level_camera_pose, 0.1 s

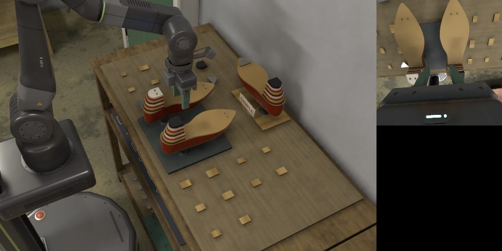R -20 865 855, 0 100 0, 45 0 -89, 49. Base. Camera 1919, 0 76 66, 100 0 0
R495716464500600500545500411049 B500500500

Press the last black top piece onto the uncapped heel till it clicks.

R498719477500600500545500411050
